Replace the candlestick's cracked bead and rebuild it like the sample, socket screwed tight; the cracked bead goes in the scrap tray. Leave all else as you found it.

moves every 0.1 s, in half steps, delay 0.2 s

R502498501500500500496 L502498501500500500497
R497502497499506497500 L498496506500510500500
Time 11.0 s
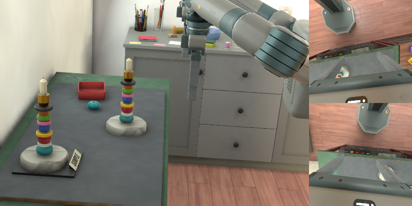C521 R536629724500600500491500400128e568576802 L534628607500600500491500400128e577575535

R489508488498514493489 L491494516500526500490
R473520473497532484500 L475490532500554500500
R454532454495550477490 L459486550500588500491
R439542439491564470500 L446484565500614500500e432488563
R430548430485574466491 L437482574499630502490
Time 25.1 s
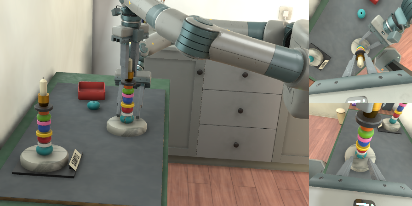C521 R485676670493570429400500509057e547619781 L485637663500600500563500578030e533584595

L502500501500364500500
L502500501500358500500e505482504
L502500501500354500500
L502500501500354500500
L502500501500354500500e505482506
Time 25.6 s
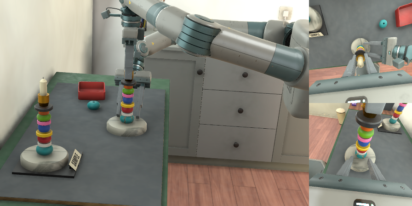C521 R485676670493570429400500509057e547619781 L485637663500600500482500598030e534581595

L502500501500354500500
L502500501500354500500
L501500503500352500500e506480508
L501500503500352500500
L501500503500352500500
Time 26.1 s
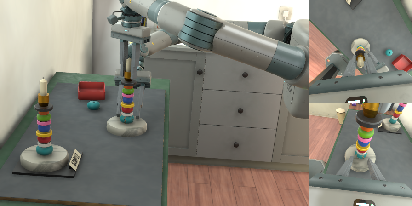C521 R485676670493570429400500509057e547619781 L485637663500600500408500538031e535577595

L501500503500354500500e508478509
L501500503500354500500
L501500503500354500500
L501500503500354500500e509474511
L501500503500354500500
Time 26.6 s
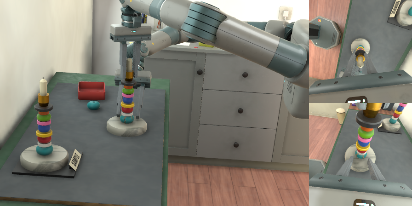C521 R485676670493570429400500509057e547619781 L485637663500600500418500443031e537572596

L499500502500354500500
L499498502500354500500e510474516
L499498502500352500500
L499498502499352502500e511470518
L500498500499352502500
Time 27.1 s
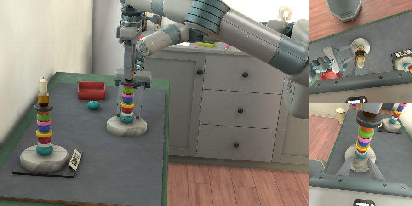C521 R485676670493570429400500509057e547619781 L485637663500600500502500400031e539567597

L500498500499354502500e512468521
L500498500500354500500
L500498500500354500500e515466526
L500498500500354500500
L500498500500354500500
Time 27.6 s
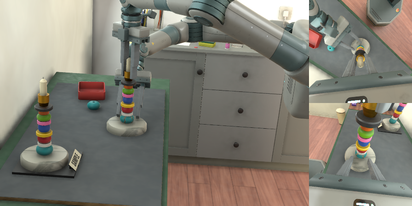C521 R485676670493570429400500509057e547619781 L485637663500600500585500447031e542560600

L500498500500354500500e516466530
L500498500500358500500
L502498501500392500500
hold
hold
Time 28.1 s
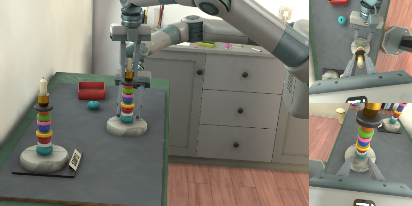C521 R485676670493570429400500509057e547619781 L485637663500600500592500538031e545553605

hold
hold
hold
L503498499500500500512
hold
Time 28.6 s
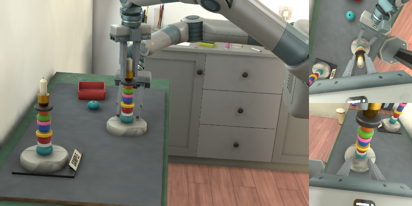C521 R485676670493570429400500509057e547619781 L485637663500600500587500549031e546552606

L503500499
hold
L501500498500504500500
L500500500500540500500
L500500500500584500500e484526491
L500500500500622500500
